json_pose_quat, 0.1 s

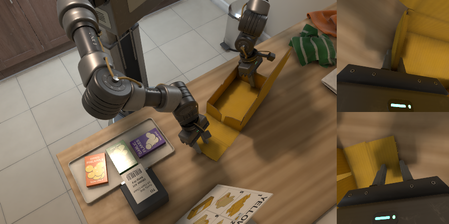R 563 -255 878, 36 6 -93, 0 -100 -7, 37. L 571 121 881, 36 1 -93, 1 -100 -1, 9. Base. Camera 790 -677 1825, -37 41 -83, 79 61 -5
{"right": {"position": [0.563, -0.255, 0.878], "rotation": [0.032, -0.982, 0.007, -0.184], "gripper": 0.037}, "left": {"position": [0.571, 0.121, 0.881], "rotation": [0.004, -0.983, -0.007, -0.181], "gripper": 0.009}, "base": [0.000, 0.000, 0.000]}

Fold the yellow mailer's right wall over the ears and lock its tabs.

{"right": {"position": [0.564, -0.246, 0.895], "rotation": [0.038, -0.982, 0.007, -0.183], "gripper": 0.036}, "left": {"position": [0.572, 0.122, 0.872], "rotation": [0.005, -0.982, -0.010, -0.187], "gripper": 0.007}}
